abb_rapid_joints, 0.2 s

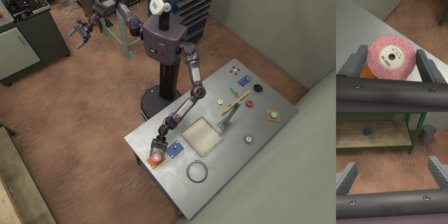R joints 83 122 -53 133 -66 -17 -59, 400 -536 1263, 74 -45 -50, -43 -89 15, 110. L joints 57 40 -68 60 -24 -31 -91, 755 338 907, 73 14 -67, 19 -98 0, 74. Torso joints 784. Base. Camera 1099 527 2352, -43 -17 -89, -47 88 5
T_ROB_R: MoveAbsJ [83.0,122.3,-53.0,133.2,-65.9,-17.4,-58.6], vmax, fine, tool0;
T_ROB_R: g_MoveTo 110.0;
T_ROB_L: MoveAbsJ [56.9,40.3,-68.0,60.4,-23.8,-31.1,-90.7], vmax, fine, tool0;
T_ROB_L: g_MoveTo 74.2;
Set_torso [784.4];
Set_base [0.0,0.0,0.0];

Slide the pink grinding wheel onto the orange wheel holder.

T_ROB_L: MoveAbsJ [56.8,39.8,-68.2,59.6,-23.1,-30.7,-91.0], vmax, fine, tool0;
T_ROB_L: g_MoveTo 60.1;
Set_base [0.0,-0.1,0.0];
